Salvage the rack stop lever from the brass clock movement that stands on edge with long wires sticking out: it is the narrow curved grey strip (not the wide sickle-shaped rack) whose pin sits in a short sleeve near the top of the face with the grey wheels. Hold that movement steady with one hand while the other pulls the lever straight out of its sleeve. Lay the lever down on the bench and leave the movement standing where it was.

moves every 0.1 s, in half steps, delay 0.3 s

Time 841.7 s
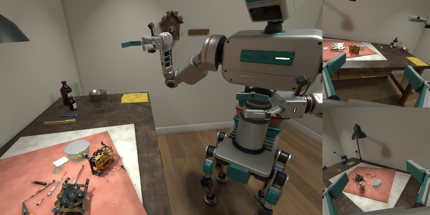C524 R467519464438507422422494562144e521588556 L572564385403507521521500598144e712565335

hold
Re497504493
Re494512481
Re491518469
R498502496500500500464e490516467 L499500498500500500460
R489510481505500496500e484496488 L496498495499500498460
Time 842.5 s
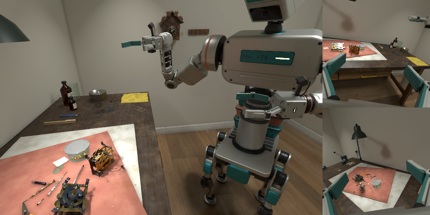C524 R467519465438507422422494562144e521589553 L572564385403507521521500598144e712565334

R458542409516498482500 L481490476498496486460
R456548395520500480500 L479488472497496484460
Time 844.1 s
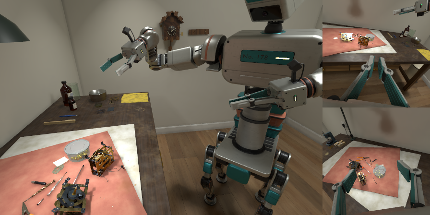C524 R449539420440545434425498566108e492552536 L563559375406531515515499599012e700536327

R489522422510522487500e482418414 L487490486499496487500
R490524417511526486500e488410405 L486490484498496486500
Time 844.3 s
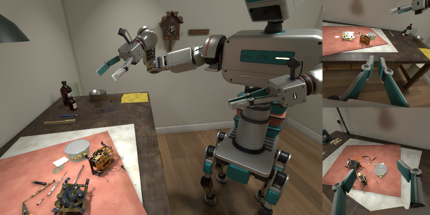C524 R447542412440551438428499569108e489554524 L562559373407535514514498599012e698531327

R492526412511532484500e497408385 L483490481497496484500
R498522411509538485500e509410371 L480488480496496482500
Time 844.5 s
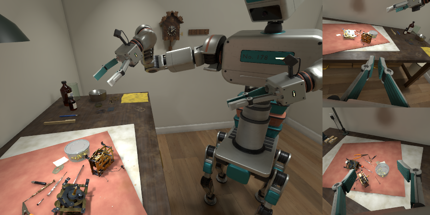C524 R446544404439556444432500573108e486548515 L560558372409539513513498599012e696527327

R505520417507542486500e521418368 L480486480498496481500
R511516425506544489500e531428368 L478486479498496481500
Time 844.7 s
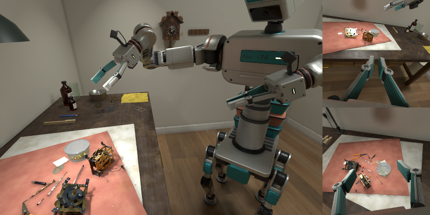C524 R445546397438560450437500578108e485541507 L559557371410542511512498599012e694523328

R514514433504544489500e540436373 L478486479498494481500
R521510443503546492500e548448376 L477484477496494480500
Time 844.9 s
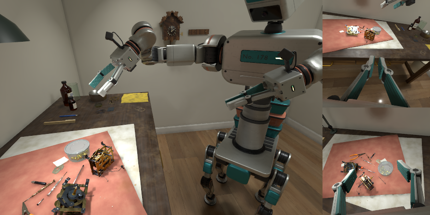C524 R444549389436565459446500584108e485533496 L558556369412547510511499599012e692517328

R525510452501546493500e554454384 L477482477496494480500
R530508458500546496500e560456393 L477482477496496482500
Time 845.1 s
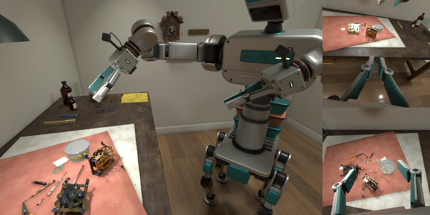C524 R445550383434568469457500590108e487527485 L556555367415552509509498600012e689511330

R535506465500546496500e567458398 L476484480499496483500
R538504472501546497500e572460405 L478484479498496486500
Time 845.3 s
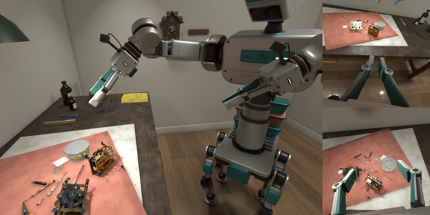C524 R446551377432570478470500595108e491522474 L554554365418556507508499600012e686506331

R543500479499546498500e575466408 L479484481498496490500
R546500484500546500500e581472412 L482486484499498494500
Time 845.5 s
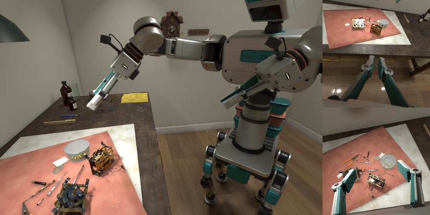C524 R449552374431572488483500599108e496518465 L552552363421561505506500600012e683501333

R550498489501546502500e585482416 L484488488
R553498492501544502500e590488417 L486490489
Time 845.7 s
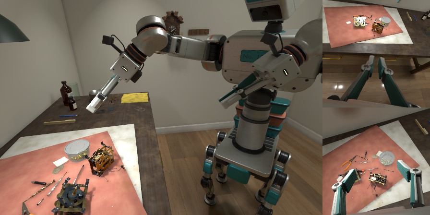C524 R452553371431572498497500600108e502514456 L550551361424565504505500600012e680499335

R555498495501542502500e591496423 L487492490
R540496497501530502500
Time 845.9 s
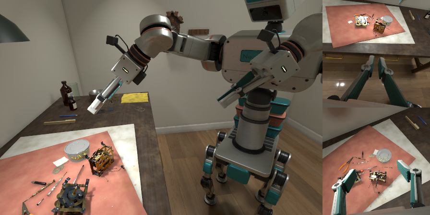C524 R455553369432573507511500599108e509512448 L548550360425567503504500600012e678498335

hold
hold
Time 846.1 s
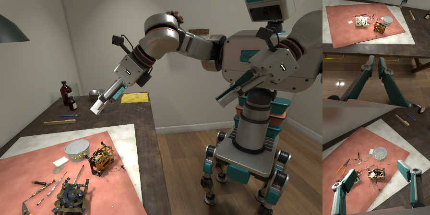C524 R460553369433572517524500597108e516511441 L547549359426567503504500600012e677498336

R501500502
hold
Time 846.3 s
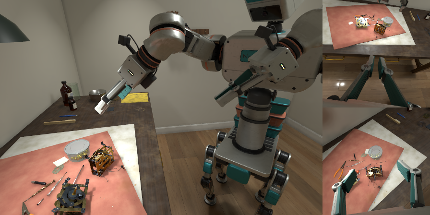C524 R464553368435572524535500594108e524511435 L546548358426567503504500600012e676498336

hold
R498502501
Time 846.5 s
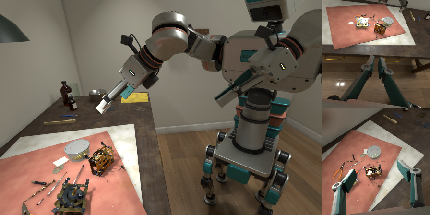C524 R465552368435572526537500593108e525511434 L546548358426567503504500600012e676498336

R498512501 L497510499e497518493
R497528499e487512501 L497526499e494556476
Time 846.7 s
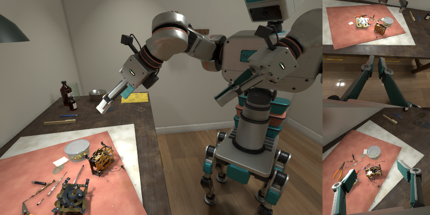C524 R465552368435572526537500593108e525511434 L546548358426567503504500600012e676498336

R498550496501500497500e479522498 L498548496502500499500e488592464
R496568495e471530498 L498564495504500498500e487614455
